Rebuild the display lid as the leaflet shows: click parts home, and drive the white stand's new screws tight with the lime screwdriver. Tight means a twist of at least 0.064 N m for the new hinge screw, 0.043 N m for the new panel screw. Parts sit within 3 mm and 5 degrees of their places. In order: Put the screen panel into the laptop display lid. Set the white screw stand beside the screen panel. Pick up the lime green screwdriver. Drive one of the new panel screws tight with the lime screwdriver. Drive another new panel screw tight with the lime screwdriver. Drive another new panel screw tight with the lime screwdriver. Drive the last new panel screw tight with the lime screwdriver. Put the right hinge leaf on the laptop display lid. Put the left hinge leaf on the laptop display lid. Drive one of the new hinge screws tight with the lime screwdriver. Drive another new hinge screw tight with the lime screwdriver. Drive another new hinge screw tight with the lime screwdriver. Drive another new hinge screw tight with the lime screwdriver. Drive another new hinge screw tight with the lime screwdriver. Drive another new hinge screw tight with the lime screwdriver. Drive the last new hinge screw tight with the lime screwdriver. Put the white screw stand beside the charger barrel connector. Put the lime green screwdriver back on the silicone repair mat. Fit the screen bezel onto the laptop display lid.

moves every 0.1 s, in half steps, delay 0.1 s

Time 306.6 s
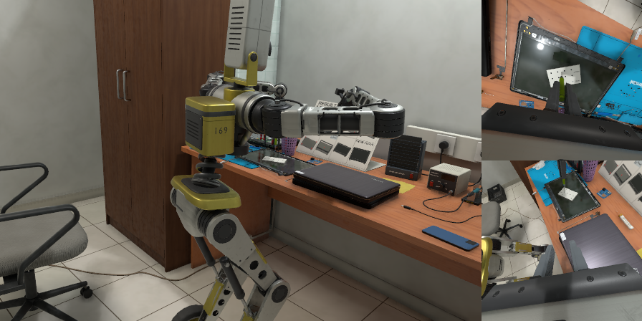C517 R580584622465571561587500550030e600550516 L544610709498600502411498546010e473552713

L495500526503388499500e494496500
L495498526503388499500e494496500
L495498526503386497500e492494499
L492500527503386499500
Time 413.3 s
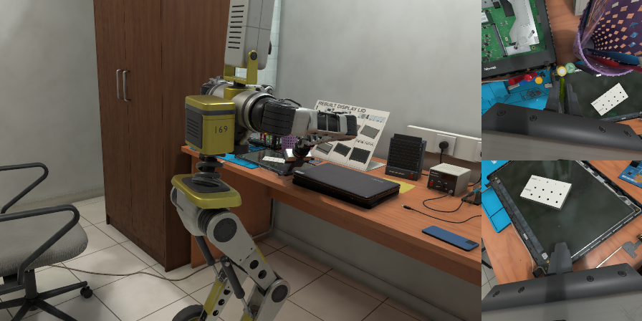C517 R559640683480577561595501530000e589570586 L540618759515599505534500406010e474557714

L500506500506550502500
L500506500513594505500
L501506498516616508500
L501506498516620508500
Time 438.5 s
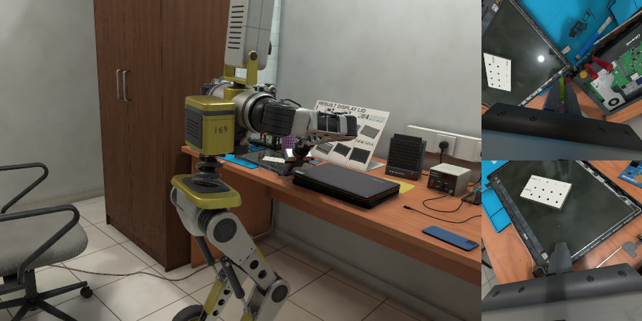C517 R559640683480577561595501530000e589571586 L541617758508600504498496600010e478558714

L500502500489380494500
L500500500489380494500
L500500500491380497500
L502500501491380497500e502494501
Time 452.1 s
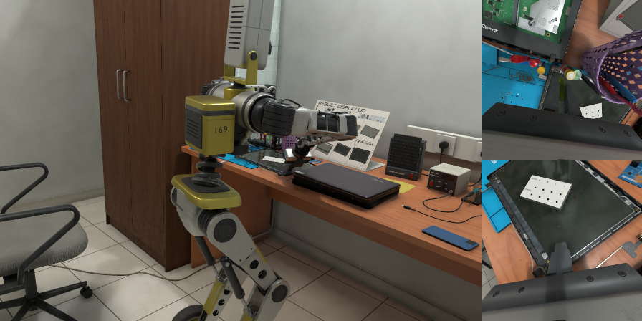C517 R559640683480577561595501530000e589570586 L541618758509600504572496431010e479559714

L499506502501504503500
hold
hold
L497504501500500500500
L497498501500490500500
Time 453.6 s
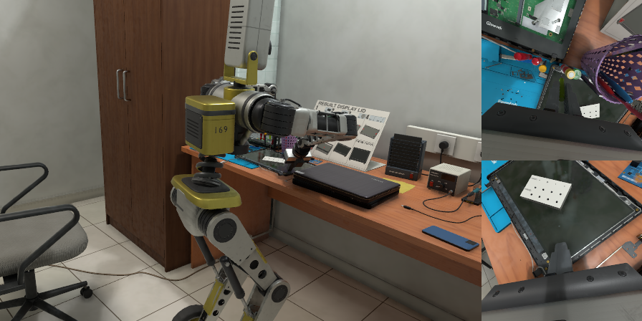C517 R559640683480577561595501530000e589570586 L541616758508600504578497437010e477558714

L470480470498488499500
L467478462496470499500
L472482460494448498500
L486490463492424499500
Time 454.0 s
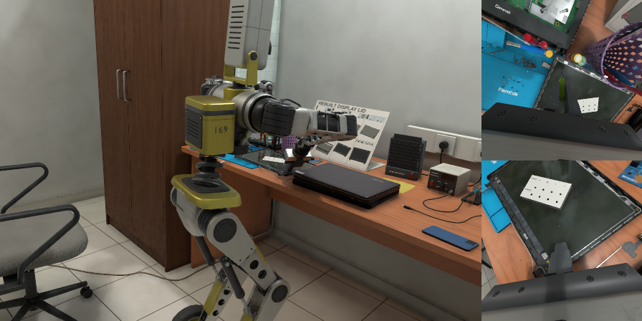C517 R559640683480577561595501530000e589570586 L535611751508600505587495451010e466557713

L498496470492406499500
Re501502498 L507498475492396499500e498492499
L508500477492390497500
L511500476492388497500
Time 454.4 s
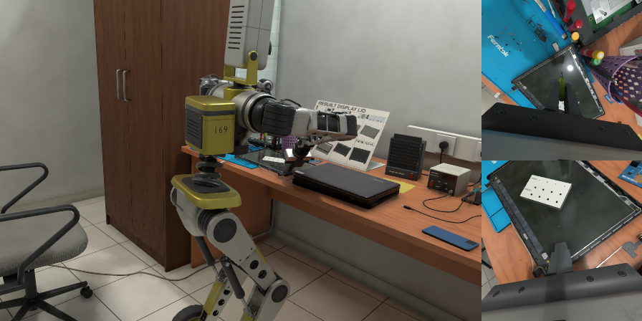C517 R559640683480577561595501530000e590570586 L534610745506600504598493519010e465556713

L511502476492388497500
L512502479494388498500
L512500479494386498500
L513500477494386498500
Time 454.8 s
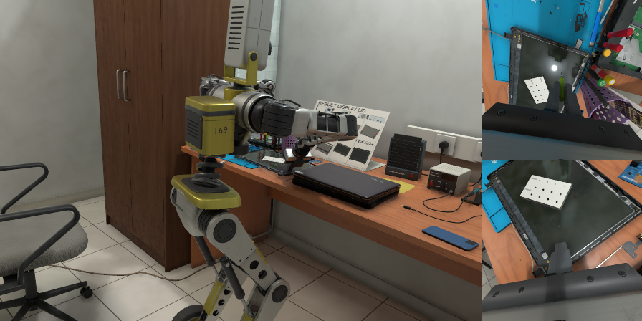C517 R559640683480577561595501530000e590570586 L537610740505600504551494586010e466556713

L511500476494388498500e511492500
L510500478496388499500
L512500479496388499500
L511502476496388499500
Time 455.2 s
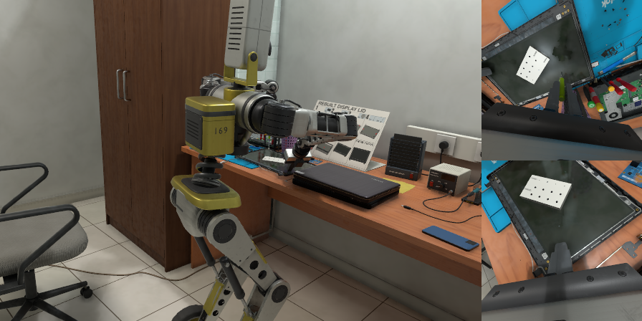C517 R559640683480577561595501530000e590570586 L539610735503600504470497595010e468555713

L511502476496386499500
L512500479496386499500
L512500479498388499500
L510500478498388499500e513492500
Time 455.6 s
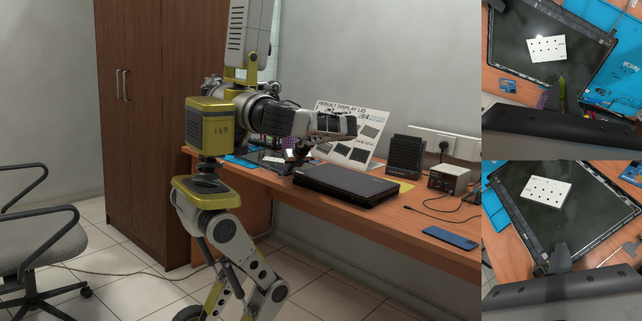C517 R559640683480577561595501530000e590570586 L541610730501600503409500541010e470556714

L511500476498388499500
L513500477498388499500
L510502478500386500500
L510500478500386500500
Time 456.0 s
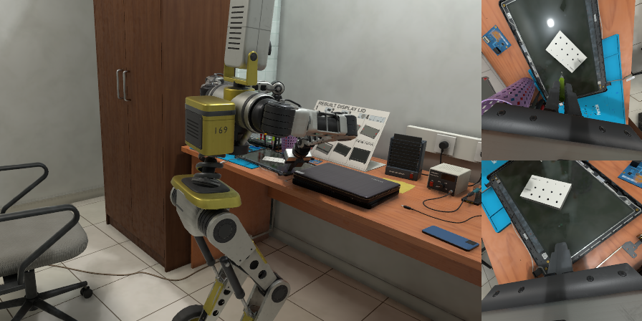C517 R559640683480577561595501530000e590570586 L544610725500600502408501460010e473555714

L510500478500392500500
L509500480500406500500
L507500486500426500500
L505500491500450500500
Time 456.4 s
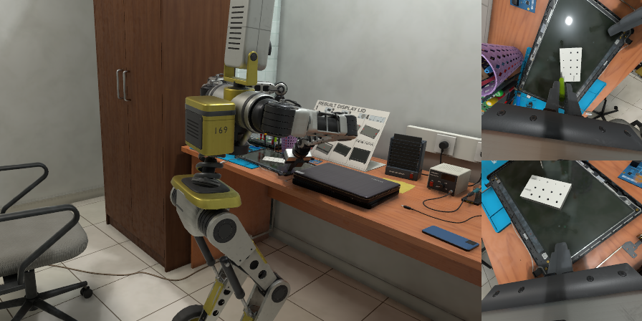C517 R559640683480577561595501530000e590570586 L546610721498600502460501408010e475555714

L504502495500470500500e504494499
L501502498500486500500
L500500500
hold
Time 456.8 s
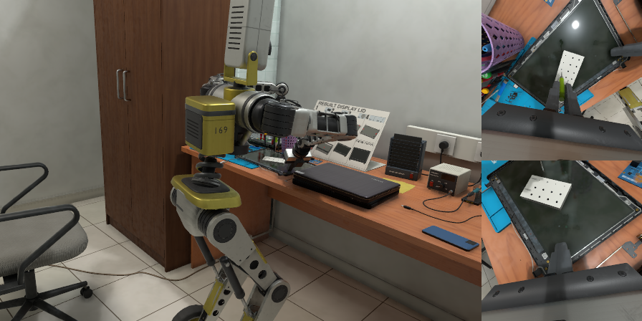C517 R559640683480577561595501530000e590570586 L546610719498600502479501402010e475555714

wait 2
L502510501
L501520503
L499524502
L499522502
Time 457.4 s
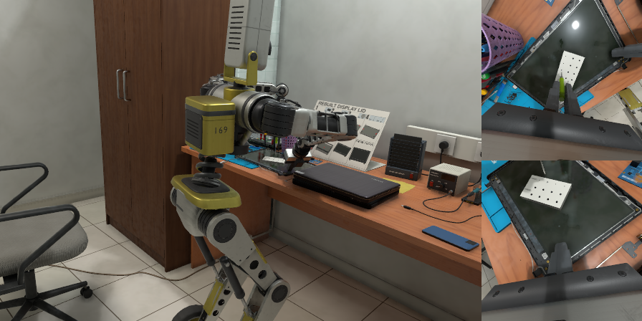C517 R559640683480577561595501530000e590570586 L546613720498600502478501402010e476556714

L500518500
L500514500
hold
hold
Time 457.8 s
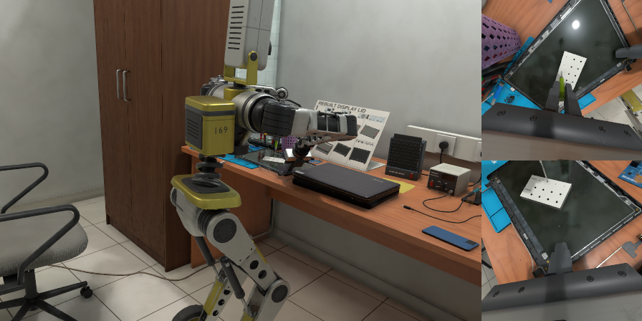C517 R559640683480577561595501530000e589570586 L546616720498600502478501402010e476556714

L500500500
L500496500
hold
L500496500
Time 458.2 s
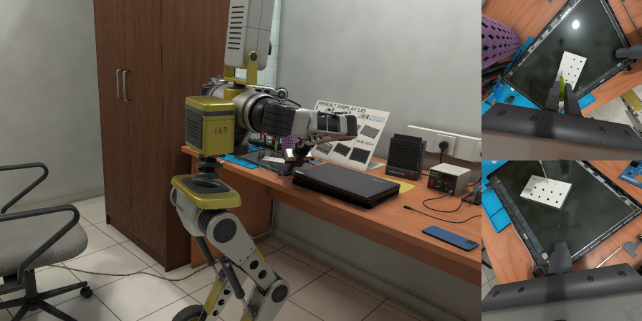C517 R559640683480577561595501530000e590570586 L546616720498600502478501402010e476556714

hold
L501498503
L504500508
L505500515
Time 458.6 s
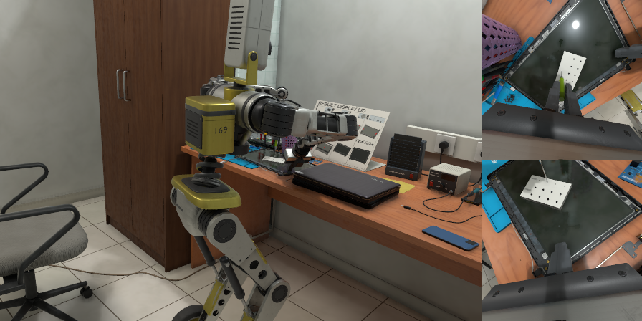C517 R559640683480577561595501530000e590570586 L546615720498600502478501402010e476556714

L505502517
L504502518
L504510512
L502516507
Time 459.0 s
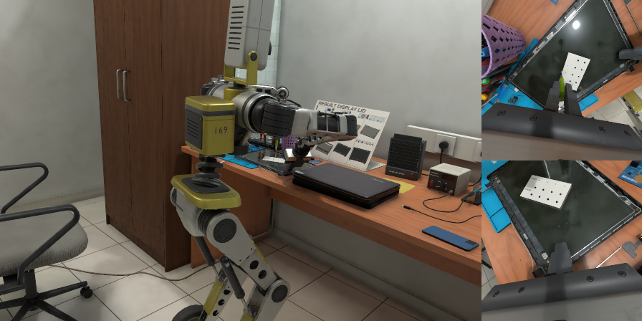C517 R559640683480577561595501530000e590570586 L547616724498600501478501402010e477557714

L501512503
hold
hold
hold
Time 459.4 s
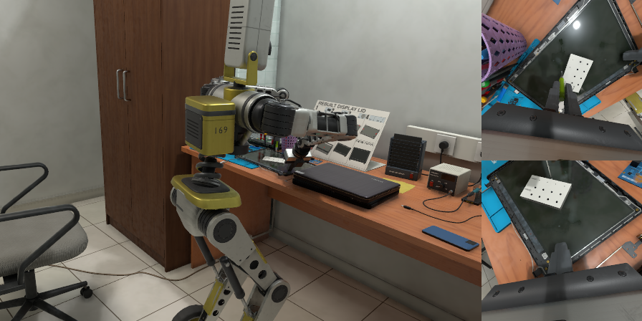C517 R559640683480577561595501530000e590570586 L548618724498600501478501402010e477557714

hold
hold
hold
L487500506500498500500
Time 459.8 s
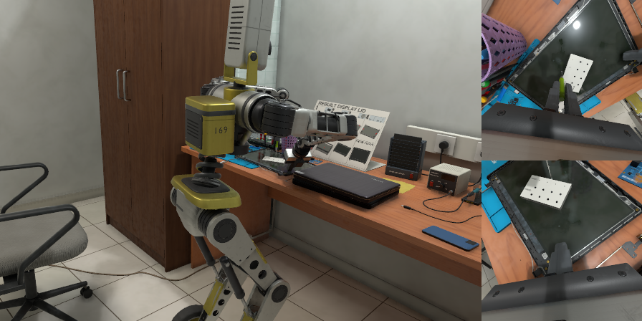C517 R559640683480577561595501530000e590570586 L548618724498600502478501402010e477557714

L472500511
L458500515500496500500
L451500516500494500500
L449500518500494500500
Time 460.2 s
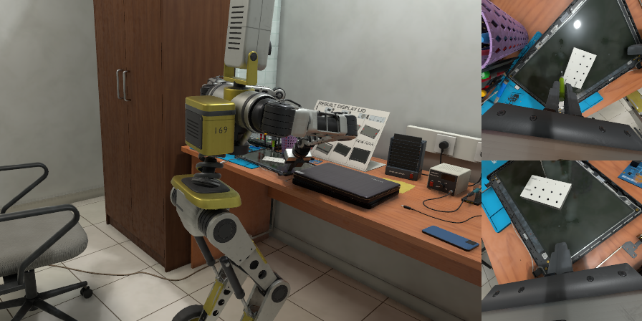C517 R559640683480577561595501530000e590570586 L541617726498600502481501402010e470557714

L449500518500494500500
L448500509500492500500
L446498497500492500500
L445498493500490500500
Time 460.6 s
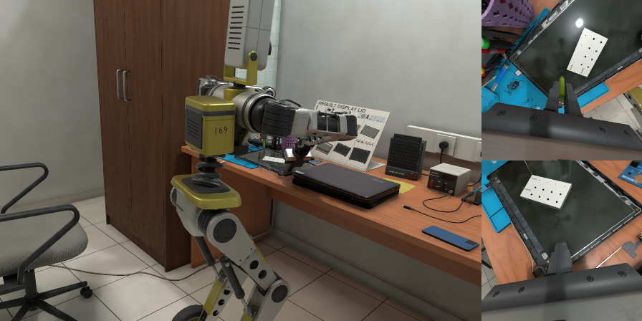C517 R559640683480577561595501530000e590570586 L530617729498600502486502401010e459557712

L445500493500490500500
L445500493499490502500
L448500492499490502500
L456500492500490500500
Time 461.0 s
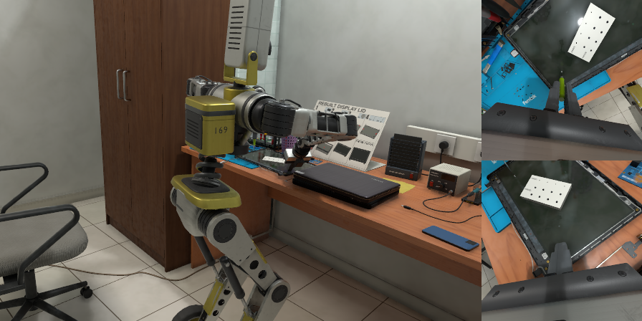C517 R559640683480577561595501530000e590570586 L518617727498600502493502400010e447558709

L465500496500492500500
L482500498
hold
L500502500
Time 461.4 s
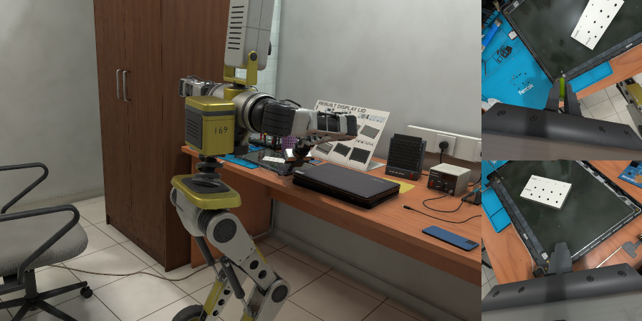C517 R559640683480577561595501530000e590570586 L512617726498600502498502400010e443558707

hold
hold
L498500499
L495500496
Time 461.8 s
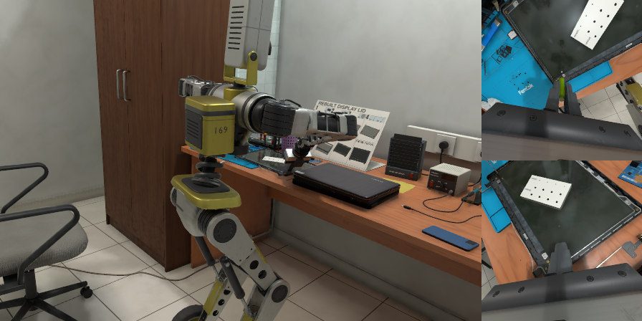C517 R559640683480577561595501530000e590570586 L512617726498600502498502400010e443558707

L490500492
L489498490500502500500
L489498490
L491500495
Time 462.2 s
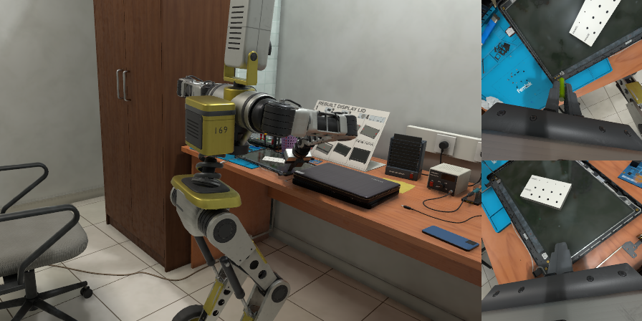C517 R559640683480577561595501530000e590570586 L510617724498600502497502400010e440558705

hold
L501500498
hold
hold
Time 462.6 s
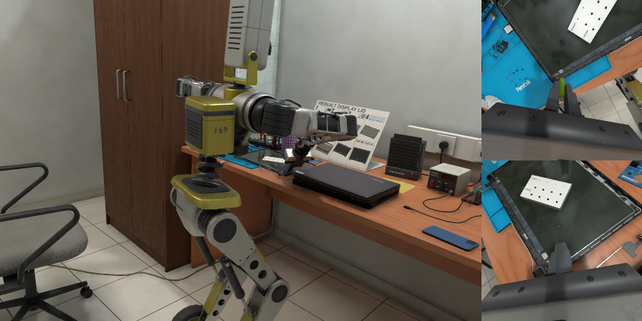C517 R559640683480577561595501530000e590570586 L509617724498600502497502400010e440558705

hold
L499502502
hold
L500502500
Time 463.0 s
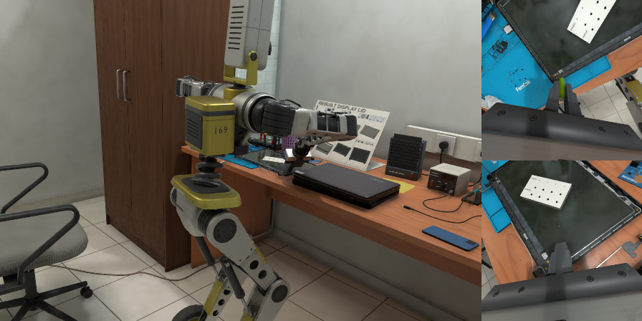C517 R559640683480577561595501530000e590570586 L509617724498600502497502400010e440558705

hold
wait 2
L502500501
L503498503
L501498503
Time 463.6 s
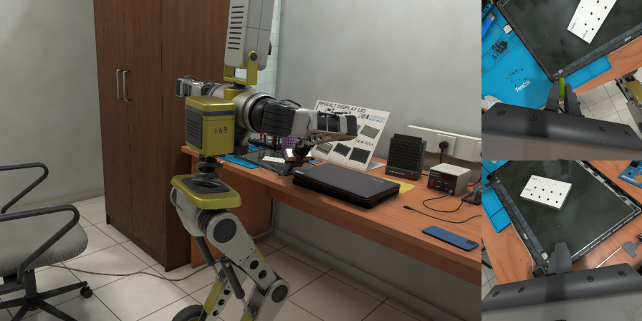C517 R559640683480577561595501530000e590570586 L509617724498600502497502400010e440558705

L498500499
hold
L501500498
hold
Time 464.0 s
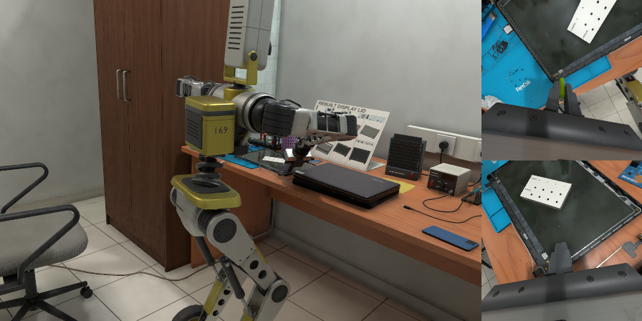C517 R559640683480577561595501530000e590570586 L509617724498600502497502400010e440558705

L502500501
L499502502
hold
hold
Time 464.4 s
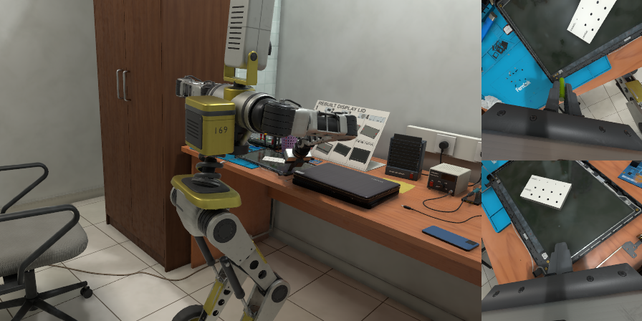C517 R559640683480577561595501530000e590570586 L509617724498600502497502400010e440558705

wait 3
L502502501
hold
L500502500
L500502500
hold
L500500500
hold
L500498500
L500496500
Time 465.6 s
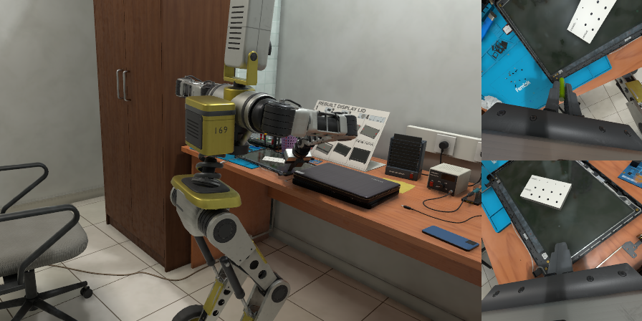C517 R559640683480577561595501530000e590570586 L509617724498600502497502400010e440558705

hold
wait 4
L499502502
L499504502
L500506500500502500500
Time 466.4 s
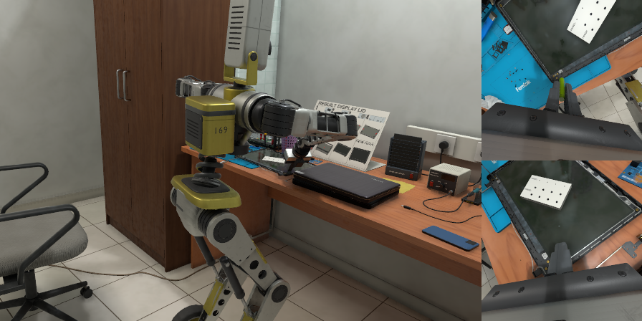C517 R559640683480577561595501530000e590570586 L509617724498600502497502400010e440558705

L502506501
hold
hold
hold
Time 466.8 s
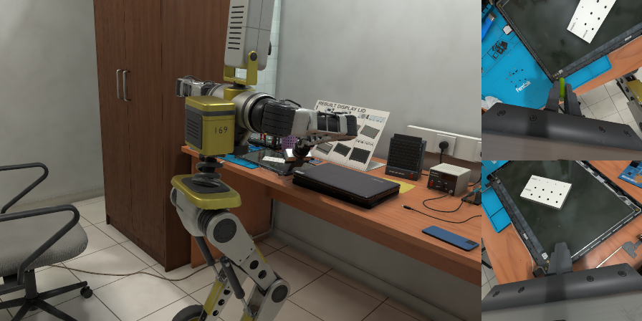C517 R559640683480577561595501530000e589570586 L509617724498600502496502400010e440558705

L500504500498550499500
L500504500497600501500
L500504500497620501500
L500504500497622503500
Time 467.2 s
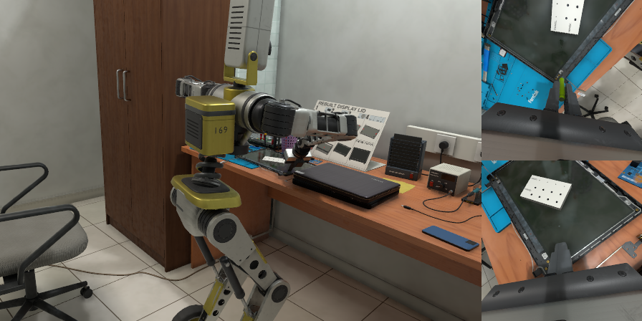C517 R559640683480577561595501530000e589570586 L509617724498600502442500419010e440558705

L500504500497622503500
L500504500497622503500
L498504499497622501500
L498504499497622501500
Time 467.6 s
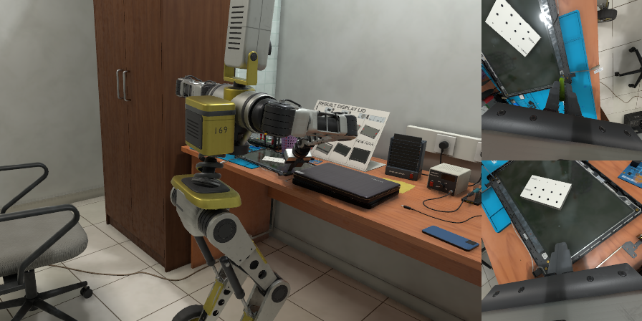C517 R559640683480577561595501530000e589570586 L509617723498600502400498495010e440557705

L498504499497622503500
L500504500497622503500
L500504500497622503500
L498504499497622501500
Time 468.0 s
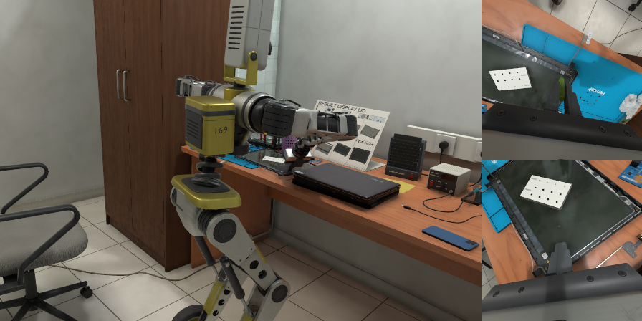C517 R559640683480577561595501530000e589570586 L509617723498600502434497575010e440557705

L497504501497622501500
L499504502497622503500
L499504502497622503500
L499504502497622503500
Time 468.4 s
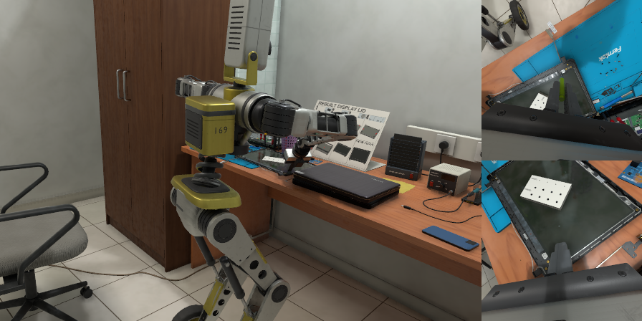C517 R559640683480577561595501530000e589570586 L509617724498600502518499598010e440557705

L499504502497622501500
L500504500497622501500
L500504500499622502500
L500504500499622504500
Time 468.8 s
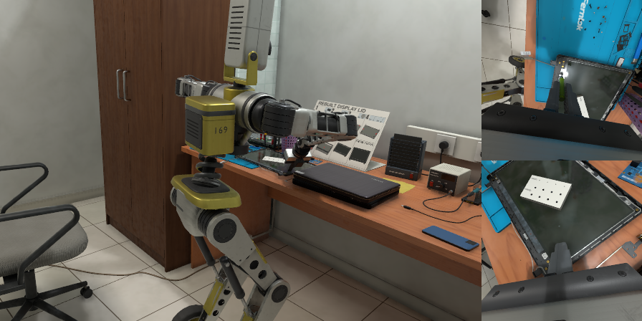C517 R559640683480577561595501530000e589570586 L509617724498600502588501547010e440557705

L501504503497622503500
L501504503497622503500
L499504502497622501500
L500504500497622501500
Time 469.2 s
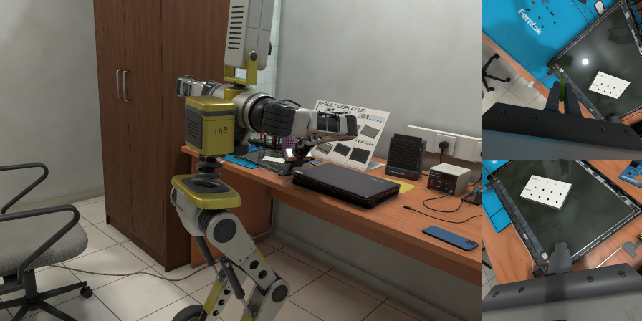C517 R559640683480577561595501530000e589570586 L509617724498600502592502460010e440557705

L502504501497620503500
L502504501499614504500
L500504500499572502500
L500504500500528500500
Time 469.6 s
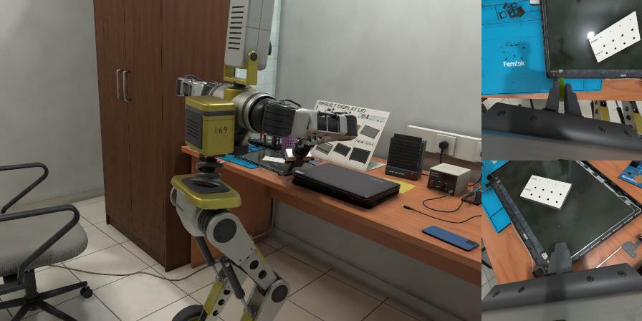C517 R559640683480577561595501530000e589570586 L509617724498600502540503409010e440557705

hold
hold
L499500502
L500494500500492500500
L500494500501450498500
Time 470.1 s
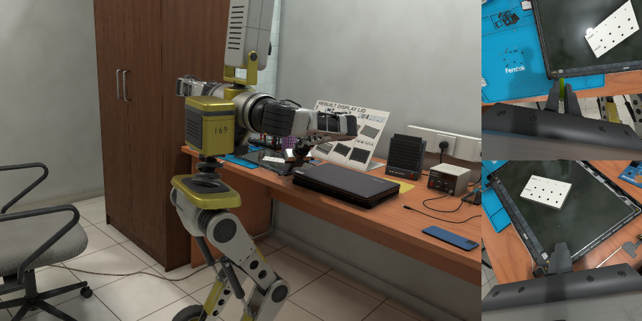C517 R559640683480577561595501530000e590570586 L509617724498600502540503408010e440557705

L500498500503404499500
L500500500503384499500
L500500500503380497500
L500500500503380497500
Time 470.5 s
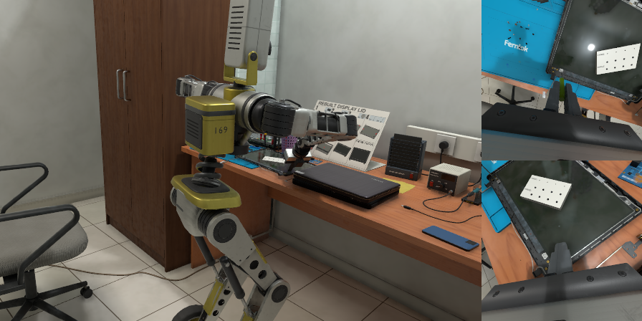C517 R559640683480577561595501530000e590570586 L509616724498600502589503454010e440557705

L500500500501380496500
L500500500501380496500
L500500500503378499500
L500502500503378499500
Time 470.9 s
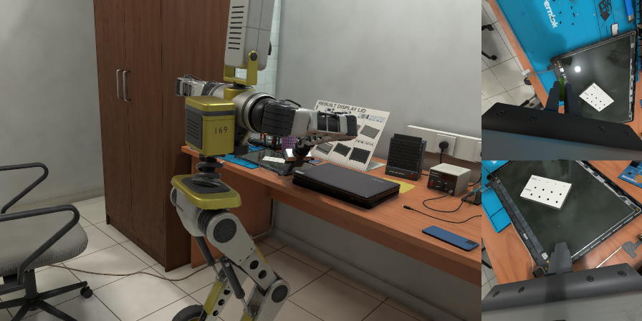C517 R559640683480577561595501530000e590570586 L509616724498600502591501541010e440557705

L500502500503380499500
L500500500503380497500
L500500500503380497500
L500500500503380499500
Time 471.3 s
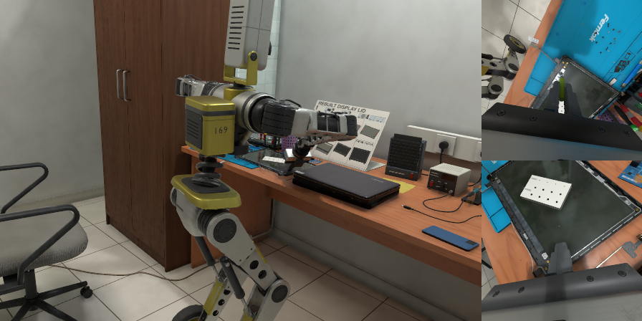C517 R559640683480577561595501530000e590570586 L509616724498600502525499597010e440557705

L500500500503380499500
L503500499503380497500
L501500498503378497500
L500500500503378499500
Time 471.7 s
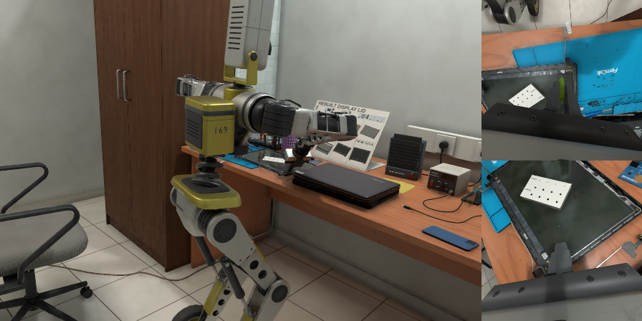C517 R559640683480577561595501530000e590570586 L509616723498600502440497580010e440556705

L502500501503380499500
L502502501503380497500
L500502500503380497500
L499500502503380499500
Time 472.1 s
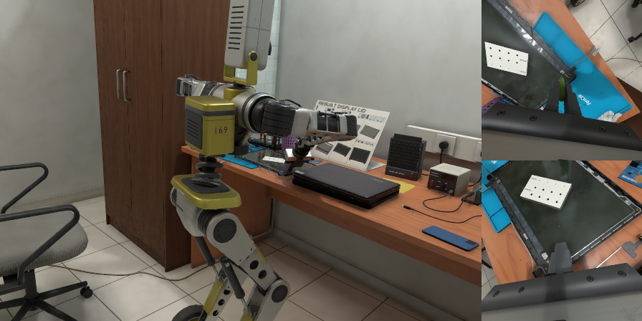C517 R559640683480577561595501530000e590570586 L509616723498600502400498502010e440556705

L502500501501380498500
L502500501501378496500
L500500500503378499500
L499500502503380499500
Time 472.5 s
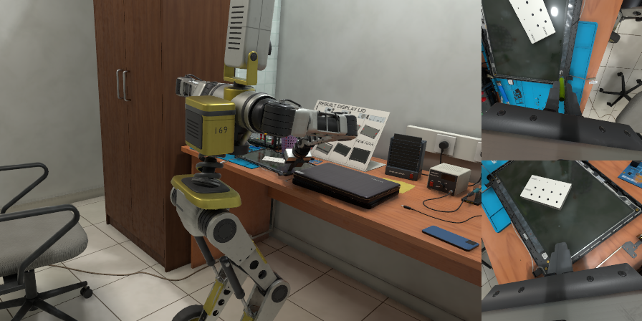C517 R559640683480577561595501530000e590570586 L509616723498600502436500423010e440556705

L501502503503388499500
L499506502501428498500
L500508500
L500506500500496500500
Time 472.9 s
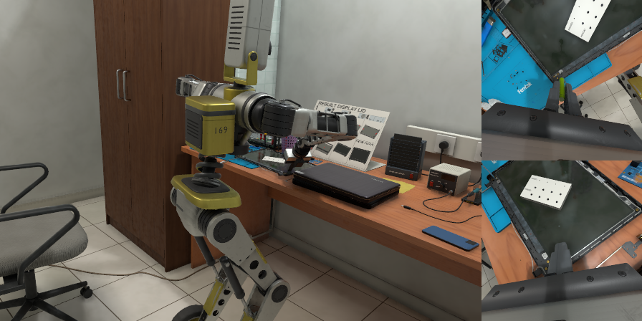C517 R559640683480577561595501530000e590570586 L509617724498600501496501400010e440556705

L500504500500508500500
L500504500499550502500
L500504500497596501500
L500504500497618501500
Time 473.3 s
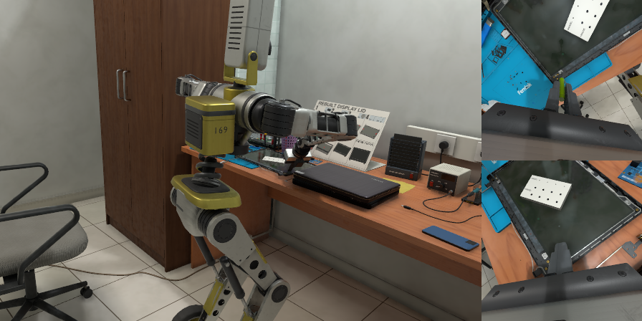C517 R559640683480577561595501530000e589570586 L509617724498600502472501404010e440556705

L500504500497622501500
L500504500499624504500
L500504500497624503500
L500504500497622501500
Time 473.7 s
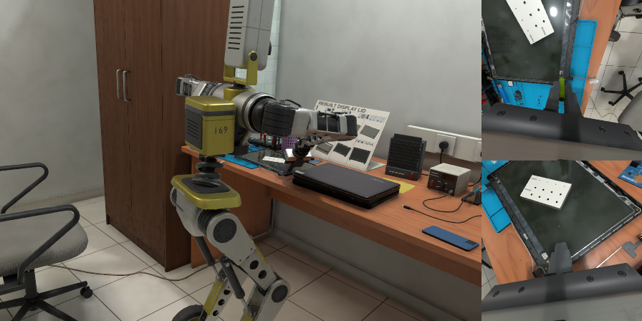C517 R559640683480577561595501530000e589570586 L509617723498600502408498462010e440557705

L498504499497622501500
L500504500497624501500
L500504500497624503500
L500504500497622503500
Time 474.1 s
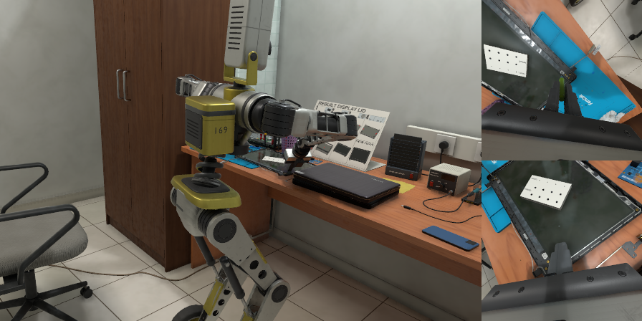C517 R559640683480577561595501530000e589570586 L509617723498600502413497549010e440556705

L498504499497622501500
L497504501497624501500
L499504502497624503500
L499504502497622503500
